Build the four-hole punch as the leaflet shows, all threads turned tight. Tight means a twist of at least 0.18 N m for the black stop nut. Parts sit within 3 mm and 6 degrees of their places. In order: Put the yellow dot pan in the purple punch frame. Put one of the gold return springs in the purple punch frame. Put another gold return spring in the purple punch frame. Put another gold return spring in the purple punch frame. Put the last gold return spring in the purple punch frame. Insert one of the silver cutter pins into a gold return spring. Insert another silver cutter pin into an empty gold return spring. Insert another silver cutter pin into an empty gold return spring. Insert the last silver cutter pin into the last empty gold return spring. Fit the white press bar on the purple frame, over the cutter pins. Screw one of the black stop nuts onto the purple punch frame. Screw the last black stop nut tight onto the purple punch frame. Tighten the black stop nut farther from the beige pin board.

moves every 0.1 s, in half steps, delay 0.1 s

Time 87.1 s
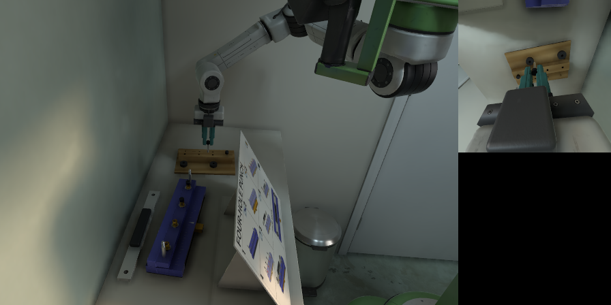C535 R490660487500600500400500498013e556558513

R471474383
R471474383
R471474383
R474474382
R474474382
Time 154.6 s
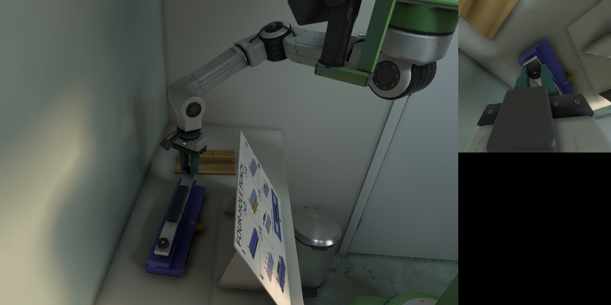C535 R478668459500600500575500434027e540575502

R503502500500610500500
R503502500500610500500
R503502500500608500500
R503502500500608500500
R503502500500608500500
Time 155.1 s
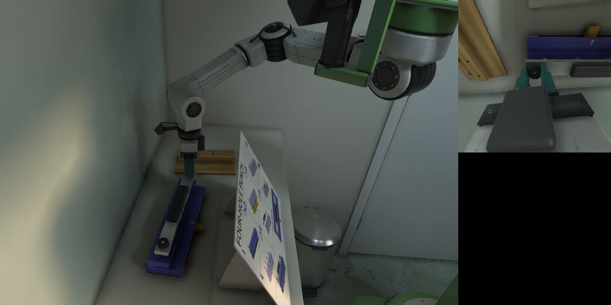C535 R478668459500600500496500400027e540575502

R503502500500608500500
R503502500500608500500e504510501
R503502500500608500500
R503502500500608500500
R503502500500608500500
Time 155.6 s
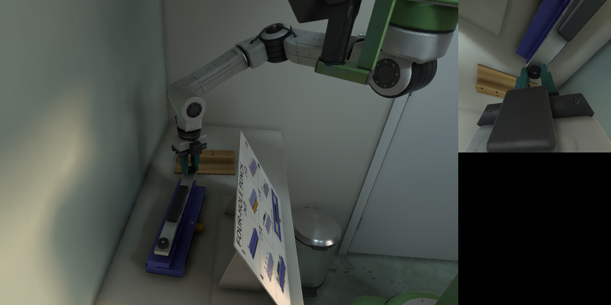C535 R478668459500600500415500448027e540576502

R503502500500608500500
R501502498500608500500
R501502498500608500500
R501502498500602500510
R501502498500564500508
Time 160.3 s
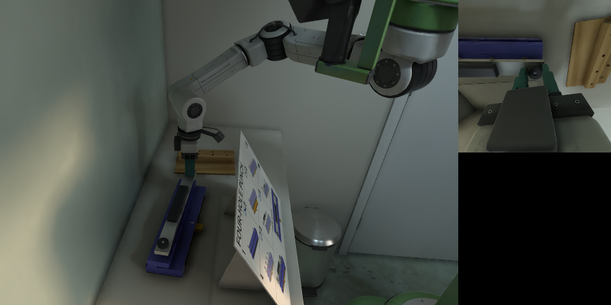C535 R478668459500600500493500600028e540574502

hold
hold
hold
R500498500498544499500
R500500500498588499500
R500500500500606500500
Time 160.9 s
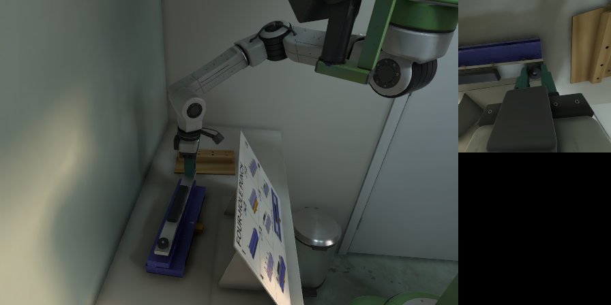C535 R478668459500600500515500599027e540574502

R500500500500606500500
R500500500500606500500
R500498500500608500500e503508502
R500498500500608500500
R502500501500608500500
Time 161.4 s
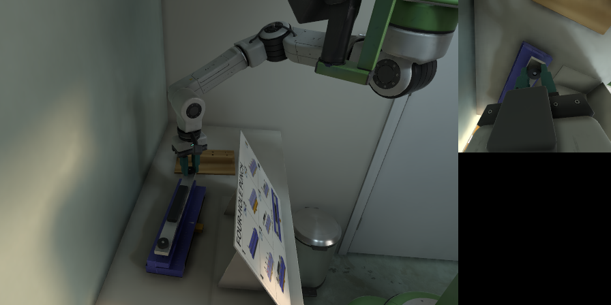C535 R478668459500600500590500543027e540575501

R502500501500606500500
R502500501500606500500
R502500501500608500500
R502500501502608501500
R503500502502606501500
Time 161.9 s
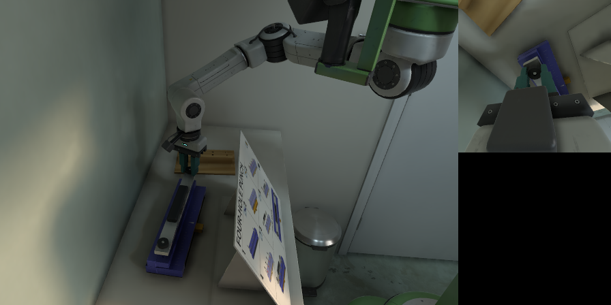C535 R478668459500600500580500440027e540576502

R503500502500606500500
R504500501500608500500
R504500501500608500500
R504500501500606500500
R504500501501606498500
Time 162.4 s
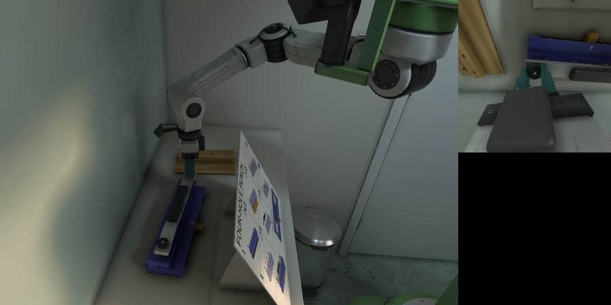C535 R478668459500600499505499400027e540576502

R504500501501608498500
R506500499500608500500
R504500498500606500500
R504500498500606497500
R504500498498606499500
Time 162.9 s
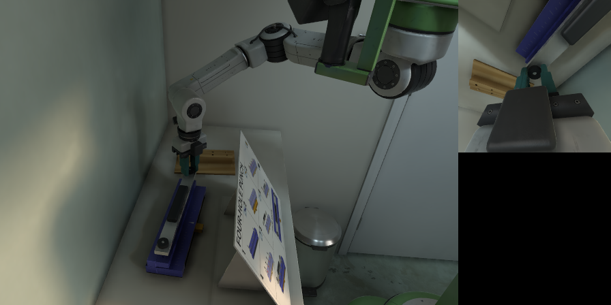C535 R478668459499600500420500440027e540576502

R504498498498608499500
R504498498498608499500
R502500497498606499500
R502500497498606499500e504512501
R502500497500600500510
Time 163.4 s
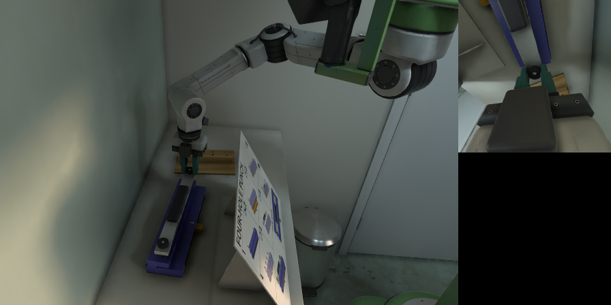C535 R478668459500600500406500533027e540576502

R501498498500564500508
R501498498498524499500
hold
R500500500500492500500
R500500500500456500500
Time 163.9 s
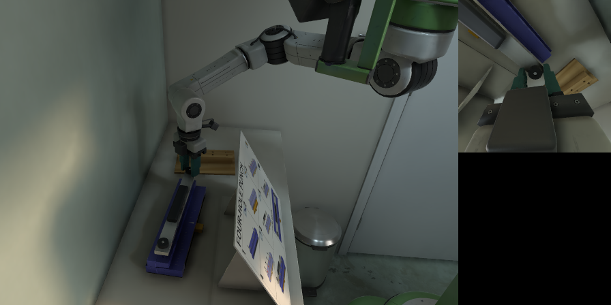C535 R478668459500600500425500566037e541577502

R500500500500416500500
R500500500500398500500
R501500498500394500500
R500498500500394500500
R500498500500392500500
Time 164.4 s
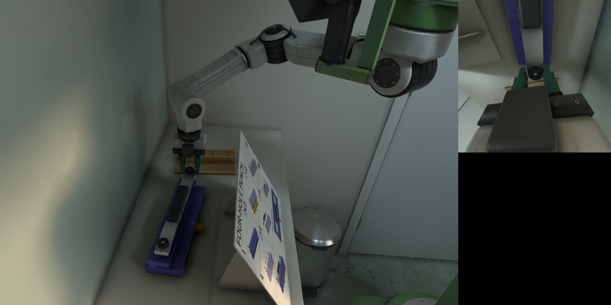C535 R478668459500600500400500493035e540577502

R500498500500392500500
R500500500500394500500
R500500500500394500500
R500500500500392500500
R501498498500392500500
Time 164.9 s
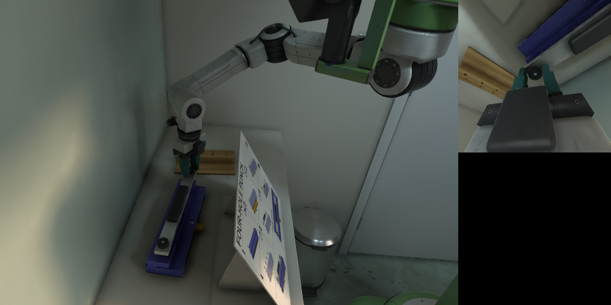C535 R478668459500600500451500413035e540576502

R501498498500394500500
R500500500500394500500
R500500500500394500500
R500500500500392500500
R500498500500392500500
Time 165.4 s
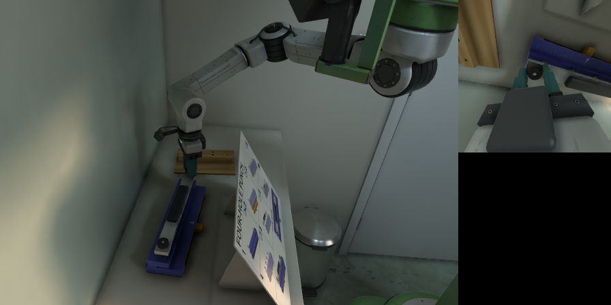C535 R478668459500600500545500411035e540575502

R500498500500394500500
R500500500500394500500
R502500501500392500500
R500500500500392500500
R500498500500394500500
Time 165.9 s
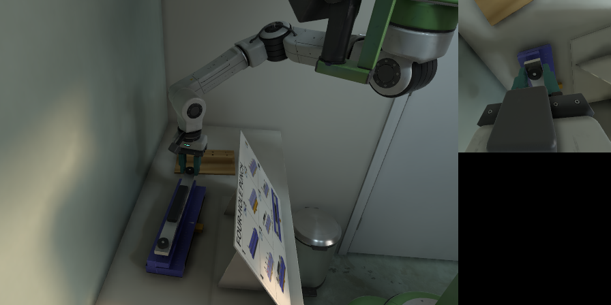C535 R478668459500600500599500488035e540575502

R500498500501394498500
R500498500501394498500
R501500498500392500500
R501500498500392500500
R500500500500394500500
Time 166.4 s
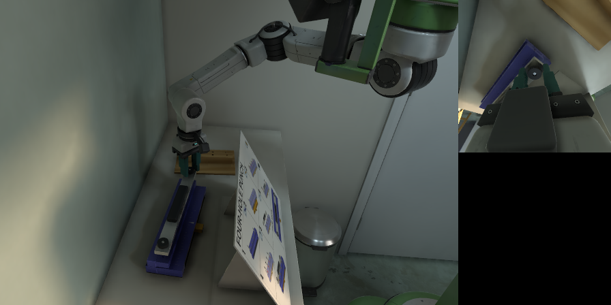C535 R478668459500600500565500576035e539575501

R500498500500394500500
R502498501500400500500
R500498500500436500500
R500500500
hold
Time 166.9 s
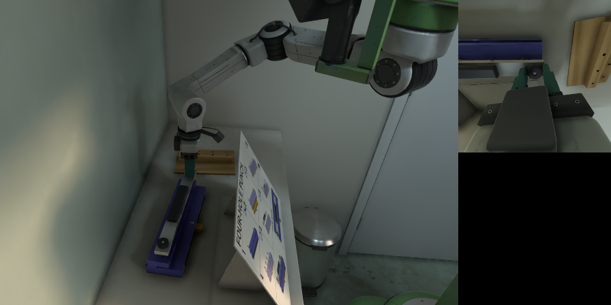C535 R478668459500600500494500600035e540574502

R500500500500500500465
hold
hold
hold
hold
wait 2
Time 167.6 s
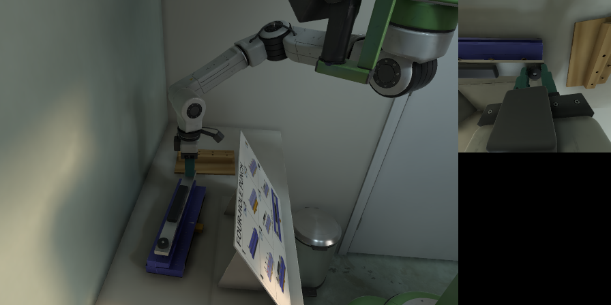C535 R478668459500600500494500600028e540574501

hold
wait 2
R501498498500544500500
R500498500500588500500
R500500500500606500500e502508501
R500500500500606500500
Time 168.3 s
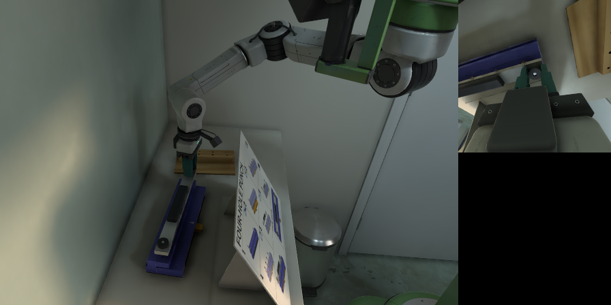C535 R478668459500600500534500594027e539574501

R500498500500606500500
R502498501500606500500
R502498501500608500500
R502498501500608500500
R502498501500606500500
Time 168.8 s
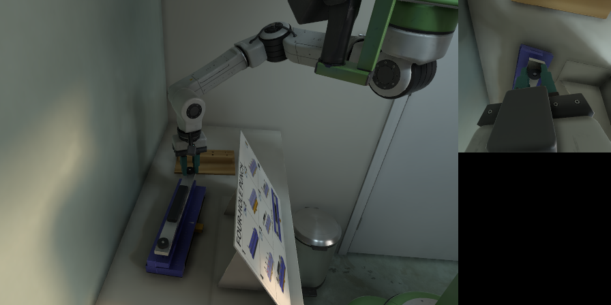C535 R478668459500600500597500524027e540575502

R502500501500606500500
R502500501500608500500
R502500501500608500500
R503500500500608500500
R503500500500606500500
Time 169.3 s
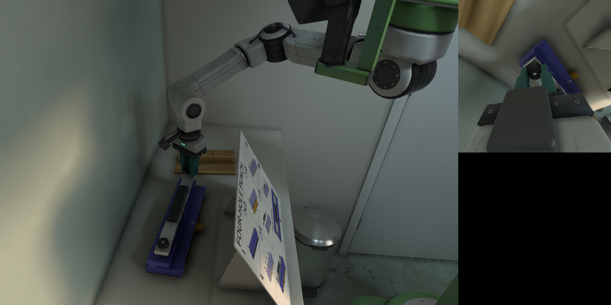C535 R478668459500600500574500433027e540576501

R503500500500606500500
R503498500500608500500
R503498500500608500500
R503498500500606500500
R503500500500606500500
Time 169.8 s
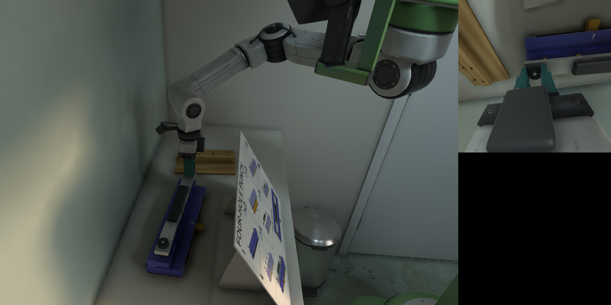C535 R478668459500600500476500403027e540576502

R503500500500606500500
R503500500500608500500
R503500500500608500500e502504501
R503500500500606500500
R503498500500606500500
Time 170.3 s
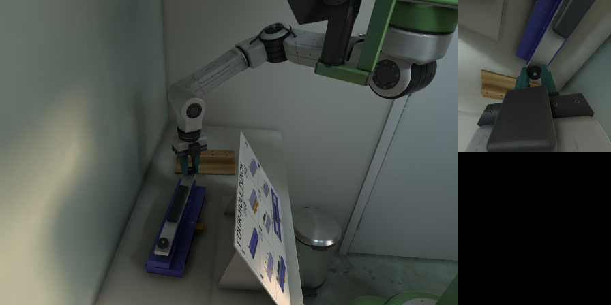C535 R478668459500600500410500457027e540576502

R503498500500608500500
R503498500500608500500
R501498498500606500500
R501498498500600500510e504510501
R501498498500564500508
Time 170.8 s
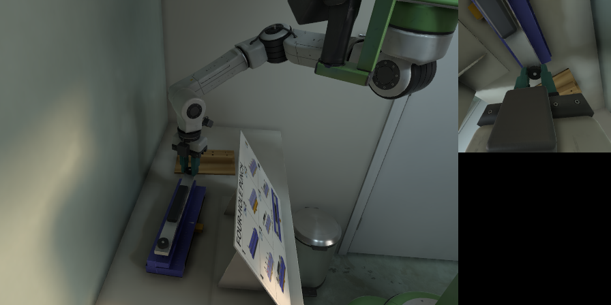C535 R478669459500600500414500550027e540576502

R501498498500524500500
hold
R502500501500492500500
R502500501500456500500
R500500500500418500500
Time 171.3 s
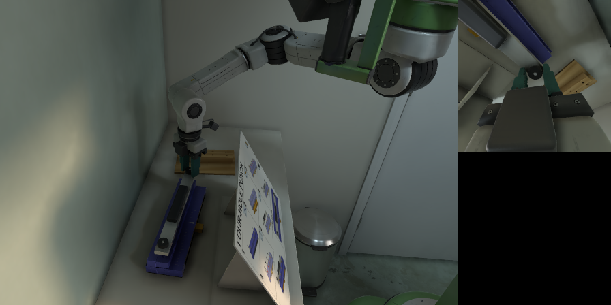C535 R478668459500600500421500562035e541578502

R500500500500398500500
R500500500500394500500
R500498500500392500500
R500498500500392500500
R500498500500394500500
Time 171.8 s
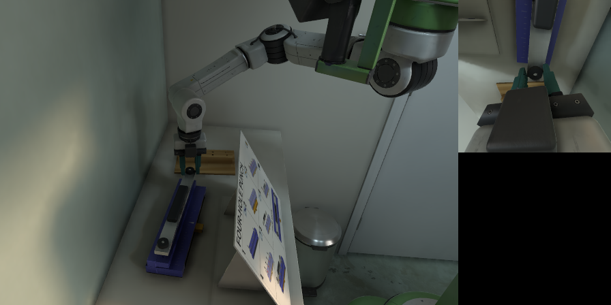C535 R478668459500600500404500473035e540577502

R500498500500394500500
R500500500500392500500
R500500500500392500500
R500500500500394500500
R500498500500394500500
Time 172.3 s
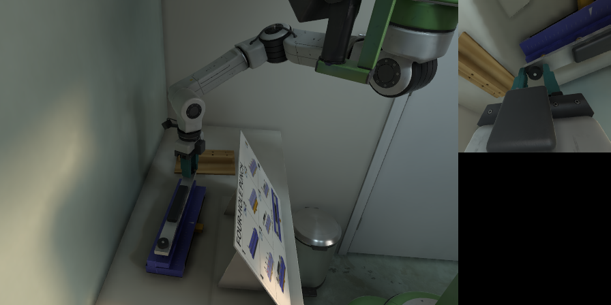C535 R478669459500600500469500405035e540576502

R501498498500392500500
R501500498500392500500
R500500500500394500500
R500500500500394500500
R500498500500394500500
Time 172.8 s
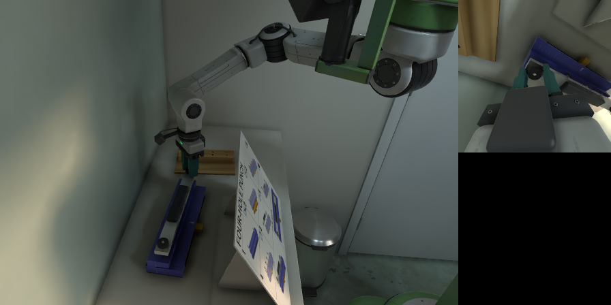C535 R478668459500600500561500421035e540576501

R500500500500392500500
R500500500500392500500
R501500498500394500500
R501498498500394500500
R500498500500392500500
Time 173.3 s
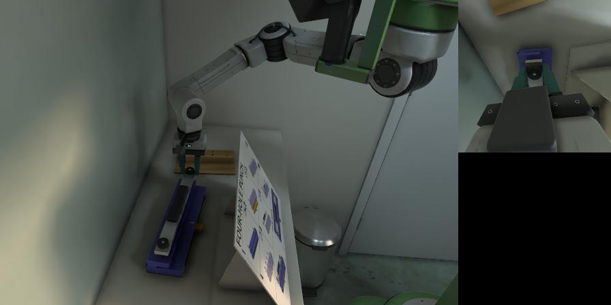C535 R478669459500600500600500507035e539575501

R500498500500392500500
R500500500500394500500
R500500500500394500500
R502500501500394500500
R502498501500394500500
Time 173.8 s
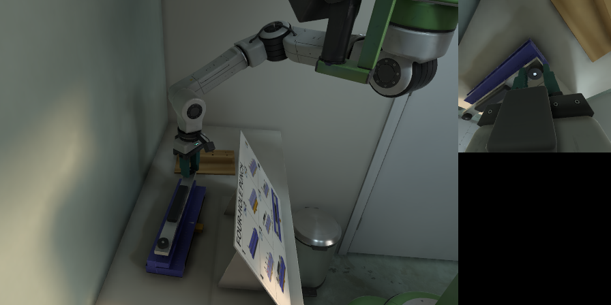C535 R478669459500600500549500587035e540575501

R500498500501400498500
R500498500501436498500
R500500500500476500500
hold
R501500498500500500465
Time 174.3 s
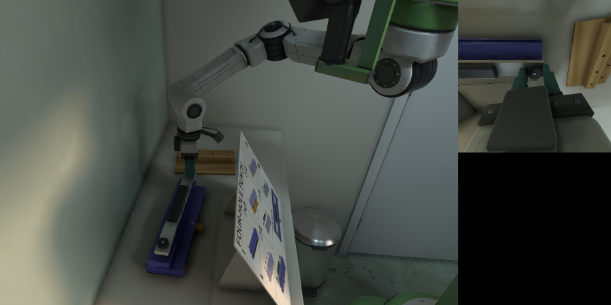C535 R478668459500600500494500600035e539574501

hold
hold
hold
hold
hold
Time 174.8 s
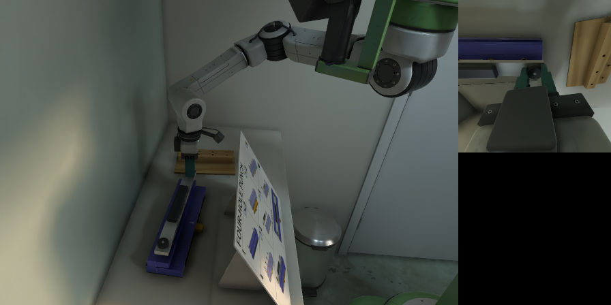C535 R478669459500600500494500600027e539574501

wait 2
R500498500500544500500
R500498500500588500500
R500498500500606500500
R500498500500606500500e503508502
R500498500500606500500
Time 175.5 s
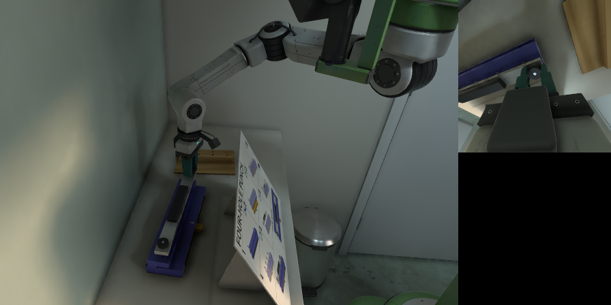C535 R478669459500600500543500590027e539574501

R500498500499606502500
R502498501499608502500
R502498501500608500500
R502498501500608500500
R502498501500606500500
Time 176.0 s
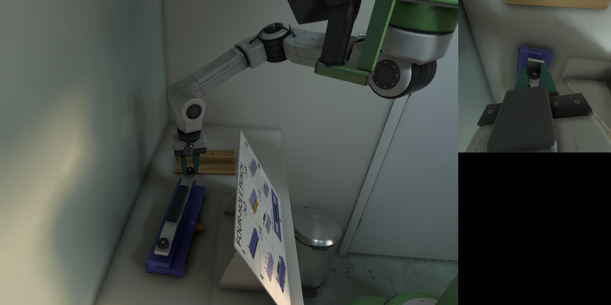C535 R478669459500600500599500515027e540576501

R502498501500606500500
R502498501500608500500
R503498502502608501500
R503498502502608501500
R503498502502606501500
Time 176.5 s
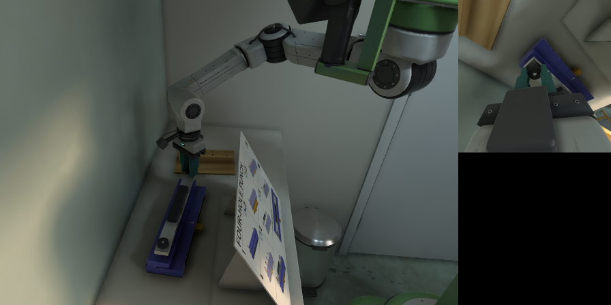C535 R478669459500600500567500426027e540576501

R504498501500606500500
R504498501500608500500
R504498501500608500500
R504498501500606500500
R504500501500606500500
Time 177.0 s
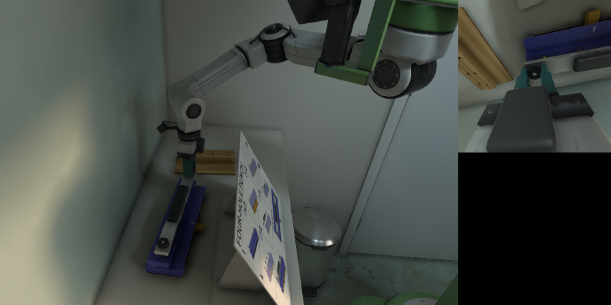C535 R478669459500600500476500403027e540576502

R504500498500608500500
R504500498500608500500
R504498498498606499500
R504498498498606499500
R503498500498608499500
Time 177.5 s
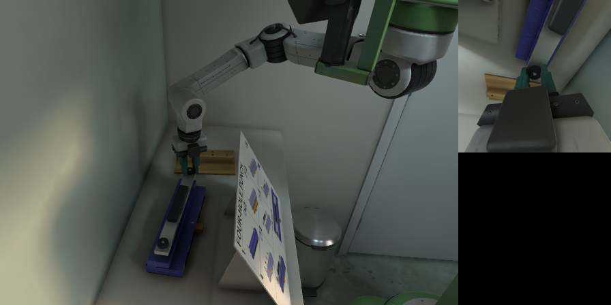C535 R478669459500600500403500475027e540576502

R501498498498608499500
R501498498500606500500e504512501
R501498498500600500510
R501498498500564500508
R501498498500524500500
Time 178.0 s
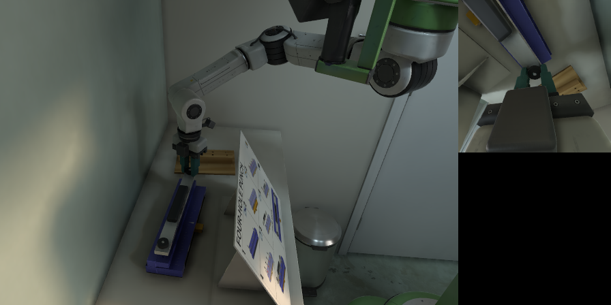C535 R478669459500600500418500558027e541578502

hold
hold
hold
R500500500500492500500
R500500500500456500500
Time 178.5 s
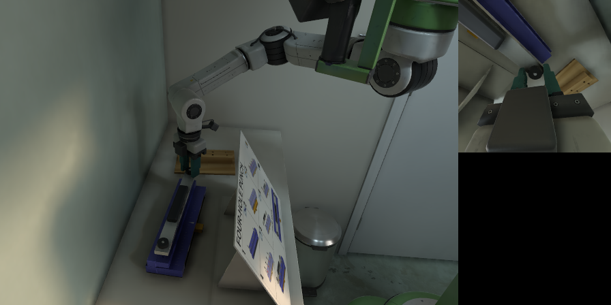C535 R478669459500600500425500566037e541578502

R500500500500418500500
R500500500500398500500
R500500500500394500500
R500498500500392500500
R500498500500392500500
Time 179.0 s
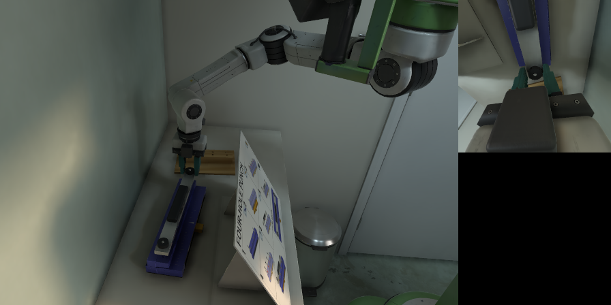C535 R478669459500600500400500493035e540577502

R500500500500394500500
R500500500500394500500
R500498500500392500500
R502498501500392500500
R503498500500394500500
